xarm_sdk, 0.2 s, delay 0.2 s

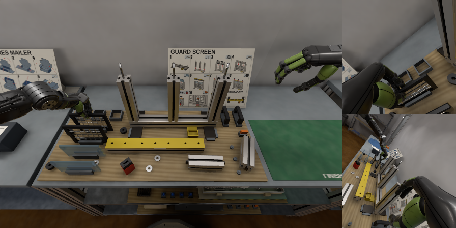R 465 -340 345, 12 32 -94, 32 88 34, 46, tips 15 16 124, 23 77 125, 6 77 125, -10 40 66, -21 39 59. L 534 349 133, 0 0 -100, -100 -1 0, 3, tips 15 -36 124, 24 -54 126, 6 -55 125, -10 -40 60, -21 -39 55. Base. Head 0 49. Camera 101 0 627, 66 0 -75, 0 -100 0
right.set_servo_cartesian([464.7, -340.4, 344.6, 160.0, 0.1, 159.9])
right.set_gripper_position(405)
right.move_thumb(14.9, 16.5, 124.2)
right.move_index(23.5, 77.1, 125.1)
right.move_middle(5.9, 77.3, 125.2)
right.move_ring(-10.0, 40.0, 66.5)
right.move_little(-21.3, 38.9, 59.4)
left.set_servo_cartesian([534.2, 349.4, 133.3, 179.9, -0.2, -89.6])
left.set_gripper_position(30)
left.move_thumb(15.0, -35.8, 124.5)
left.move_index(23.9, -53.7, 126.4)
left.move_middle(5.9, -54.7, 125.1)
left.move_ring(-9.6, -40.0, 60.4)
left.move_little(-21.1, -39.5, 54.9)
base.move(0.0, 0.0, 0.0)
head.move(0.0, 48.7)

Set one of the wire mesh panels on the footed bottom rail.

right.set_servo_cartesian([464.9, -340.4, 344.5, 160.0, 0.1, 159.9])
right.set_gripper_position(409)
right.move_thumb(14.7, 16.0, 124.1)
right.move_index(23.5, 76.4, 125.2)
right.move_middle(6.0, 77.5, 124.9)
right.move_ring(-9.6, 40.1, 66.4)
right.move_little(-21.1, 38.9, 59.3)
left.set_servo_cartesian([534.3, 345.1, 169.0, 179.9, -0.2, -89.6])
left.set_gripper_position(0)
left.move_thumb(16.2, -50.6, 119.9)
left.move_index(21.7, -44.7, 123.1)
left.move_middle(5.6, -49.8, 122.6)
left.move_ring(-9.6, -40.9, 56.8)
left.move_little(-21.2, -40.5, 52.5)
base.move(-0.2, -0.1, 0.0)
